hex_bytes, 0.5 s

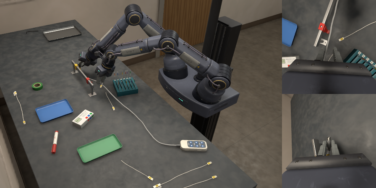R -369 930 1478, -61 69 39, 79 53 30, 16. L -210 901 1251, -37 93 9, 62 17 77, 27. Base. Camera 990, 2 62 78, 100 -3 0

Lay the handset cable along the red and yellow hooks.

A8E89E4028007FC8119437908EB34880E80E803881800800800
